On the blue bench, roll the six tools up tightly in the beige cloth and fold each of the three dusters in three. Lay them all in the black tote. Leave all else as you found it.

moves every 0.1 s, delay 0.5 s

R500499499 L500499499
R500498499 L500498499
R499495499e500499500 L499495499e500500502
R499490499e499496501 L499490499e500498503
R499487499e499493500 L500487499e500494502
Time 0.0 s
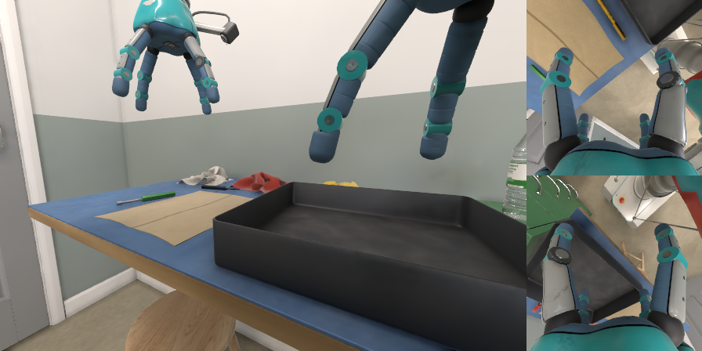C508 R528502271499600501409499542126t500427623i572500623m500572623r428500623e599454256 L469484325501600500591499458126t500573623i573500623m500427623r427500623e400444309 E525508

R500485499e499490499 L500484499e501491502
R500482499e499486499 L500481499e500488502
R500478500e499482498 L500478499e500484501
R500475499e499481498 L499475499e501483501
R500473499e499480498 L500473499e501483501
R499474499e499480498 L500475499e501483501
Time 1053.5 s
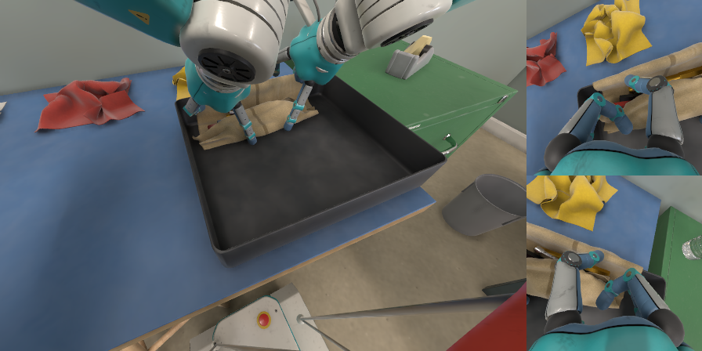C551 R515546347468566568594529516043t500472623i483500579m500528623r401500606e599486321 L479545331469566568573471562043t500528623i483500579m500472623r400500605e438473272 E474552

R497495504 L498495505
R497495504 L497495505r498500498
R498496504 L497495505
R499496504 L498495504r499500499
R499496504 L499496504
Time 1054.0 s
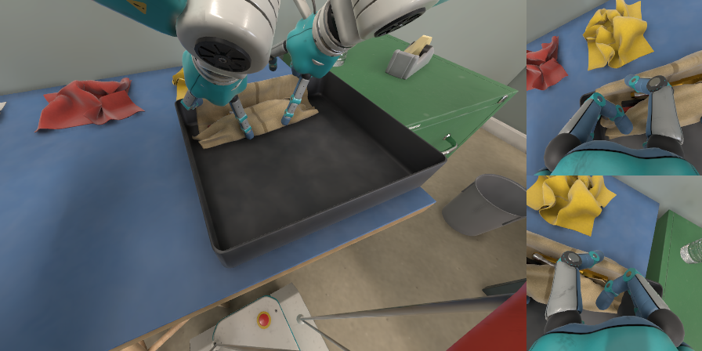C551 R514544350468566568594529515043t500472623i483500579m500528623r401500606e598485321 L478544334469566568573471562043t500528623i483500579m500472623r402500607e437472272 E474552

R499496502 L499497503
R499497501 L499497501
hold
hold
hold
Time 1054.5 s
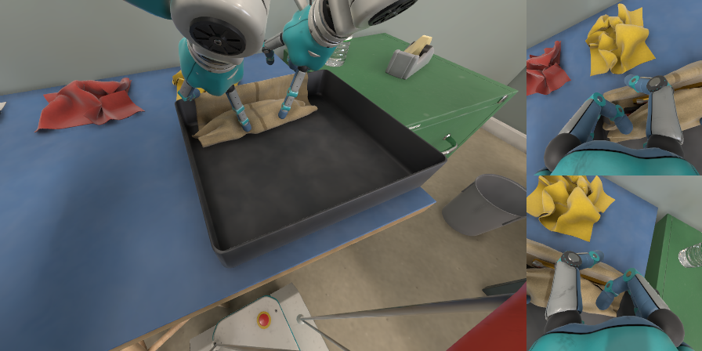C551 R513542352468566568594529515043t500472623i483500579m500528623r401500606e597484322 L476542337469566568573470562043t500528623i483500579m500472623r401500606e437471272 E474552

hold
L501499498
L502499497
L502499496
hold
L501498498
hold
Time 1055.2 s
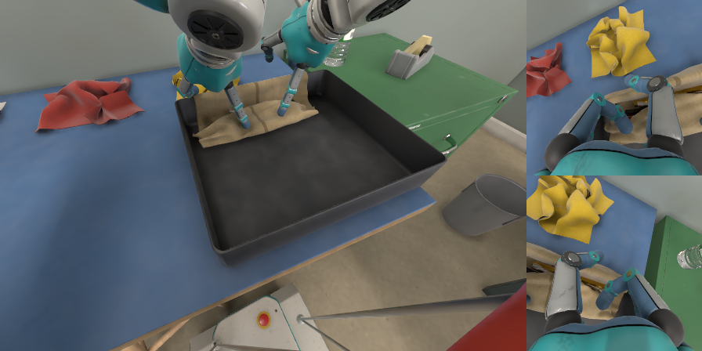C551 R512542353468566568594529516043t500472623i483500579m500528623r401500606e597483322 L476542337469566568573470562043t500528623i483500579m500472623r401500606e436471272 E474552

hold
L500499499
hold
hold
L500499499
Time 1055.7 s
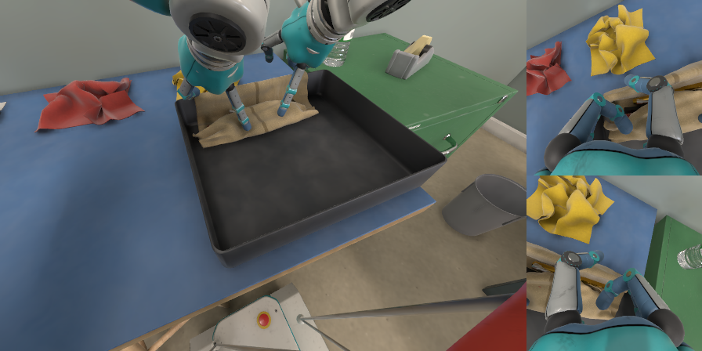C551 R512542353468566568594529516043t500472623i483500579m500528623r401500606e597483322 L477542336469566568573471562043t500528623i483500579m500472623r401500606e437471272 E474552

L500500499
L501501499
L501502499
hold
L500500499
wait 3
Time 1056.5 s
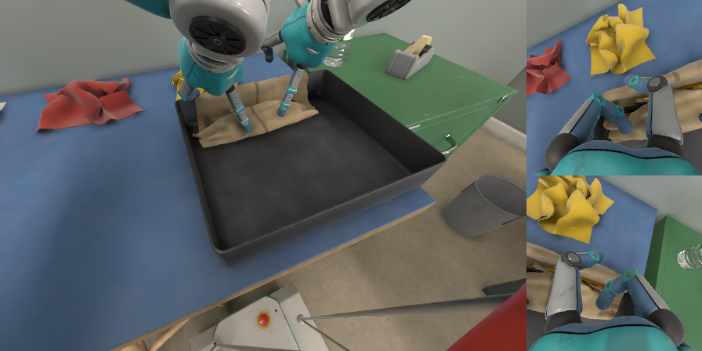C551 R512542353468566568594529516043t500472623i483500579m500528623r401500606e597483322 L477543336469566568573471562043t500528623i483500579m500472623r401500606e437472272 E474552

L501500499
hold
L500501500
L500502500
L500502499
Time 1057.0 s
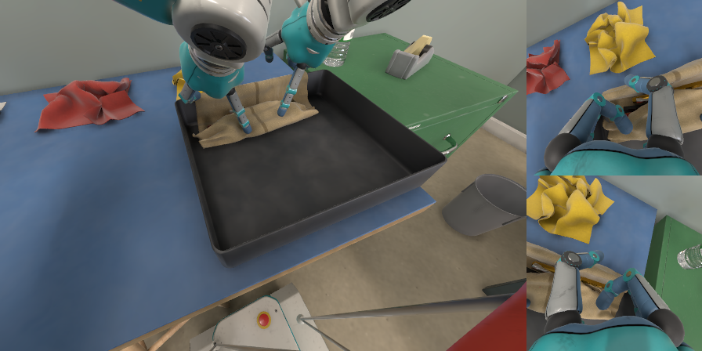C551 R512542353468566568594529516043t500472623i483500579m500528623r401500606e597483322 L477543336469566568573470562043t500528623i483500579m500472623r401500606e437472272 E474552

Rr502500502 L500502499
R500499500r504500503
hold
Rr503500502 L501501499501500501500
Rr503500502
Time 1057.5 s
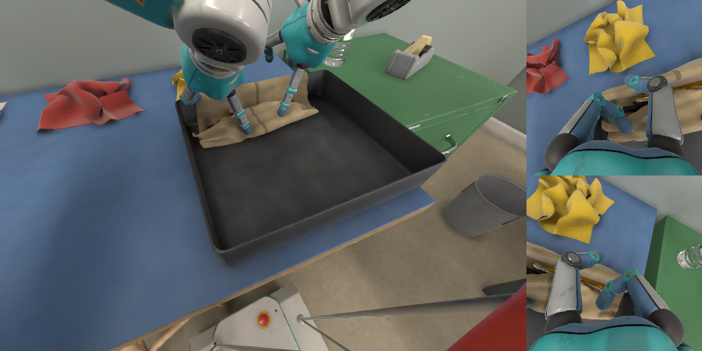C551 R512542352468566568594529515043t500472623i483500579m500528623r401500606e597483322 L477544336469566568573470562043t500528623i483500579m500472623r401500606e437473272 E474552

Rr501500500 L500501500
Rr497500498
Rr494500496
hold
Rr495500495 Lr500500499
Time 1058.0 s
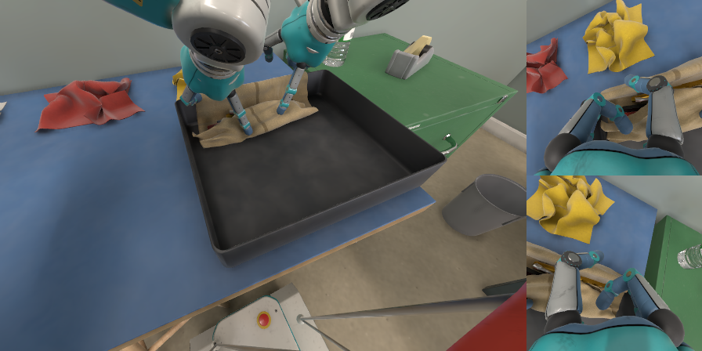C551 R512542353468566568594529515043t500472623i483500579m500528623r405500609e597483322 L477544336470567568573470562043t500528623i483500579m500472623r401500606e437473272 E474552

Rr500500499
Rr501500500
Lr497500497
Rr498500498
hold
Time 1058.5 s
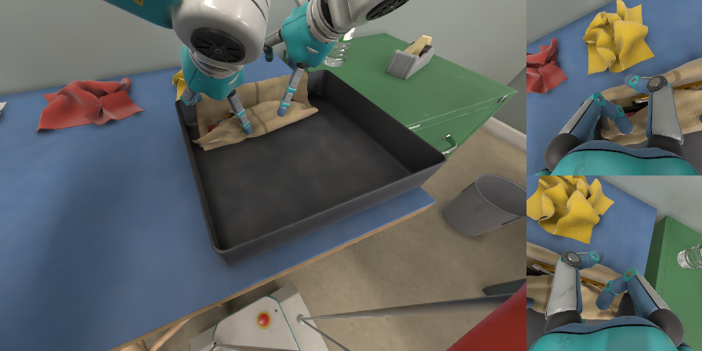C551 R512542353468566568594529515043t500472623i483500579m500528623r401500606e597483322 L477544336470567568572470562043t500528623i483500579m500472623r402500607e437473272 E474552

Lr498500498
Rr498500498
Rr499500499
hold
Rr501500500
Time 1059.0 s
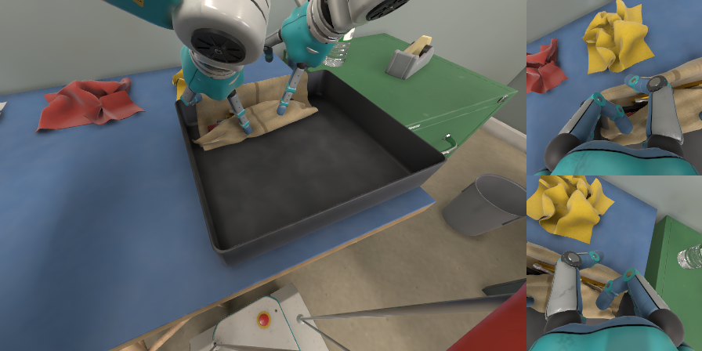C551 R512542353468566568594529515043t500472623i483500579m500528623r402500607e597483322 L477544336470567568573470562043t500528623i483500579m500472623r402500607e437473272 E474552

R500498500 L500499499
R500497500r500500499 L499498499
R500495500r497500497 L499495500
R500493499 L499491501
R499493501 L498490502
R498495503r498500498 L498492503
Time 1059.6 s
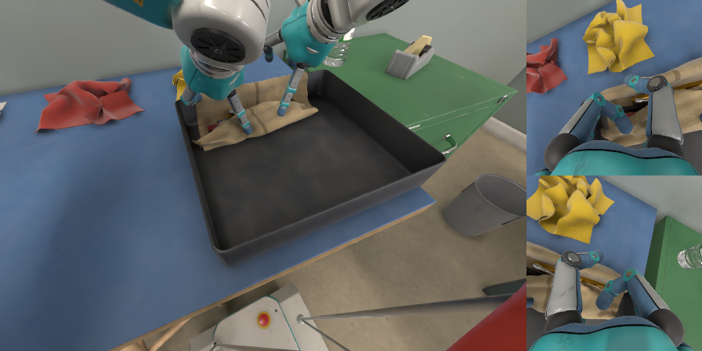C551 R512542353468566568594529515043t500472623i483500579m500528623r403500608e597483322 L477544336470567568573470562043t500528623i483500579m500472623r402500607e437473272 E474552

R498496504 L498493505
R498496503 L497494506
R498496503 L497496505
R498497503 L498498505
R499498503 L499499504
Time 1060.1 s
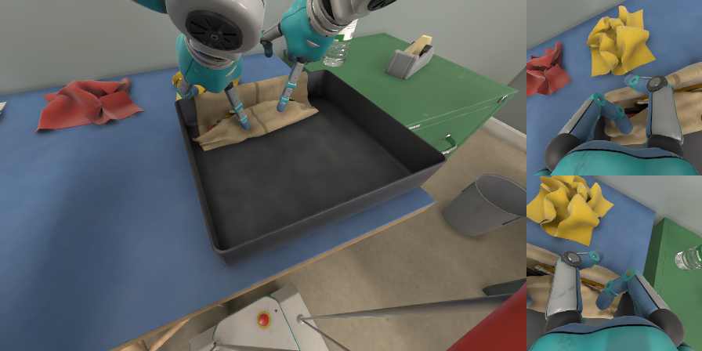C551 R512540353468566568594529515043t500472623i483500579m500528623r402500607e596482323 L476541337469566568573470562043t500528623i483500579m500472623r402500607e436471272 E474552

R499499502 L499500502
hold
L500499500
hold
hold
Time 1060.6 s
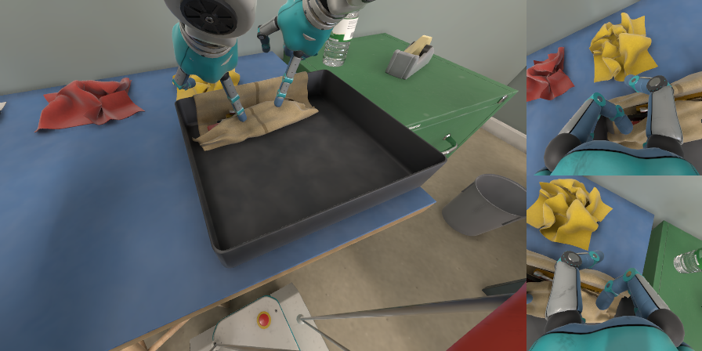C551 R511539356468566568594529515043t500472623i483500579m500528623r402500607e596481323 L475540340469566568573470562043t500528623i483500579m500472623r402500607e436470272 E474552

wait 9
R500500499 L500499499
R500501499 L500500499
hold
hold
hold
R501500499
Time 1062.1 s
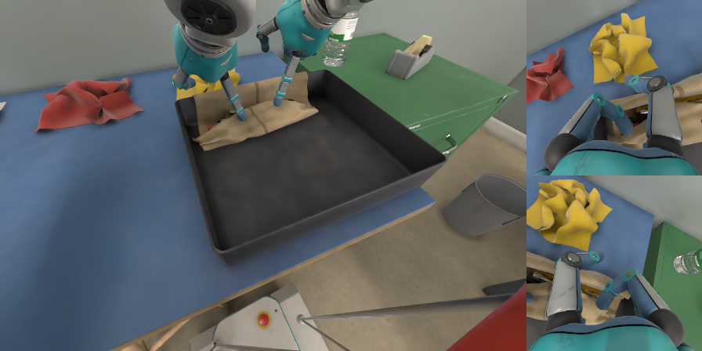C551 R510539356468566568594529515043t500472623i483500579m500528623r402500607e595481323 L474540340469566568573470562043t500528623i483500579m500472623r402500607e436470272 E474552

hold
R500500500
hold
R500499499
hold
hold
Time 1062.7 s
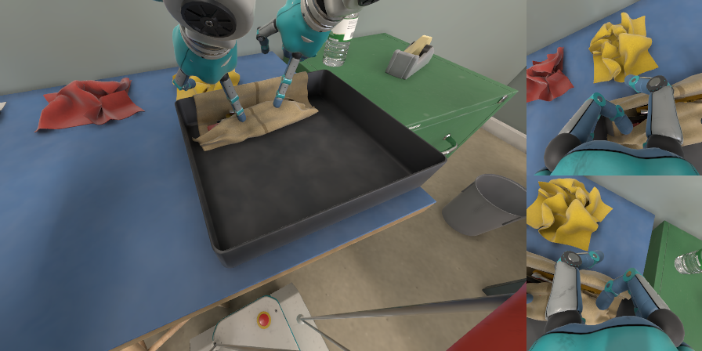C551 R510540356468566568594529516043t500472623i483500579m500528623r402500607e595482323 L474540340469566568573470562043t500528623i483500579m500472623r402500607e436471272 E474552

R501500499 L500500500
hold
R500500500
L500499499
R500499499
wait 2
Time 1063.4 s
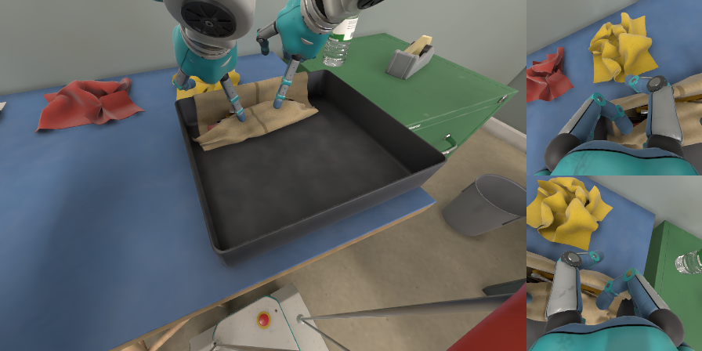C551 R510540356468566568594529516043t500472623i483500579m500528623r402500607e595482323 L474540340469566568573470562043t500528623i483500579m500472623r402500606e436471272 E474552

R501500499
hold
R500500500
hold
hold
hold
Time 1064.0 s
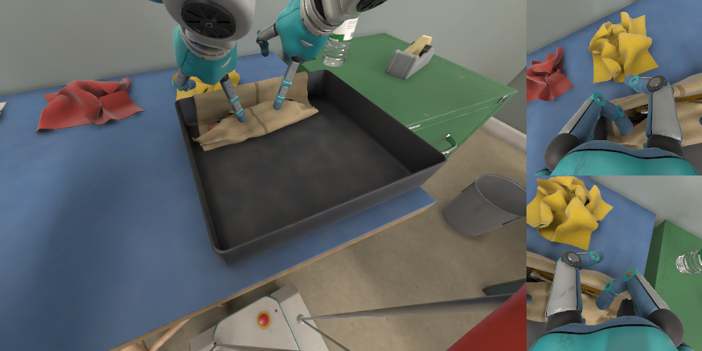C551 R510541356468566568594529516043t500472623i483500579m500528623r402500607e595482323 L474541340469566568573470562043t500528623i483500579m500472623r401500606e436471272 E474552

R501500499
L500500499
R500500499
hold
hold
hold
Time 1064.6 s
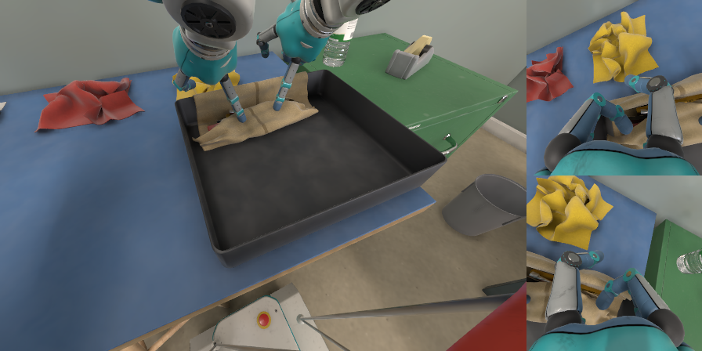C551 R510541356468566568594529516043t500472623i483500579m500528623r402500607e595483323 L474541340469566568573470562043t500528623i483500579m500472623r401500606e436471272 E474552

L501499500
hold
R501500500
R501501500 L500500499
hold
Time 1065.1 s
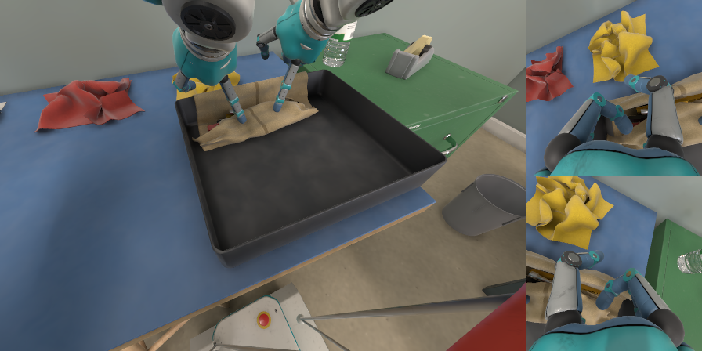C551 R510542356468566568594529516043t500472623i483500579m500528623r402500607e595483323 L474541340469566568573470562043t500528623i483500579m500472623r401500606e436471272 E474552

L500499500
hold
hold
hold
L500500499
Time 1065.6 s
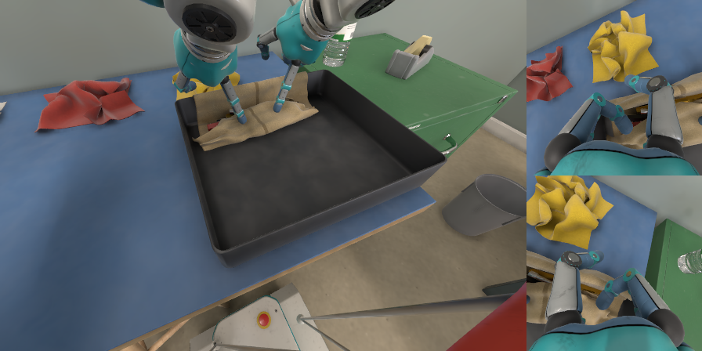C551 R510542356468566568594529515043t500472623i483500579m500528623r402500607e595483323 L474541340469566568573470562043t500528623i483500579m500472623r401500606e436471272 E474552

L500501499
hold
hold
hold
L500500500
L501501500
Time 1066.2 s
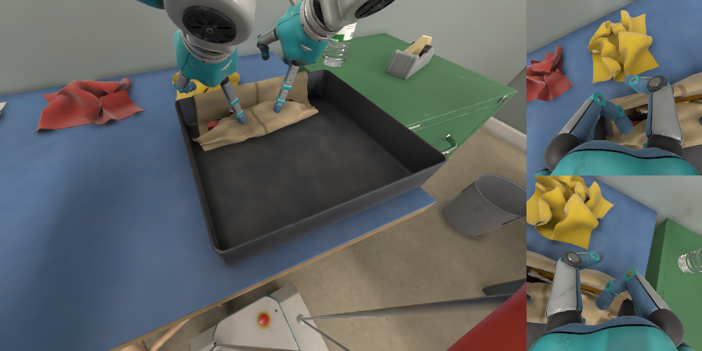C551 R510542356468566568594529515043t500472623i483500579m500528623r402500607e595483323 L474542340469566568573470562043t500528623i483500579m500472623r401500606e436472272 E474552

hold
hold
hold
hold
hold
hold
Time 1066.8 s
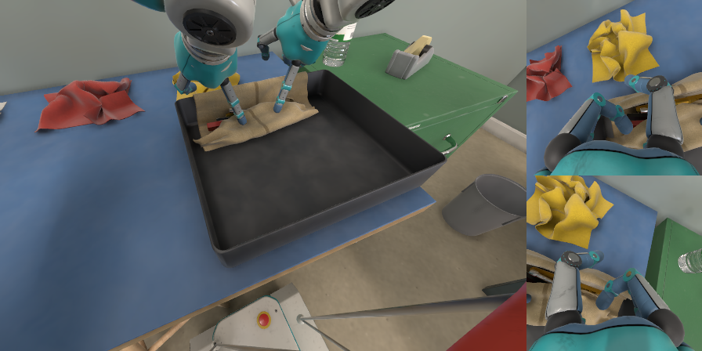C551 R511543356468566568594529515043t500472623i483500579m500528623r402500607e595483323 L474542340469566568573470562043t500528623i483500579m500472623r401500606e436472272 E474552

hold
R499498500 L499499501
R499498501 L499499502
R499498502 L498498502
R499498503 L499498503
R498498502 L499498503
R499498501 L499499502
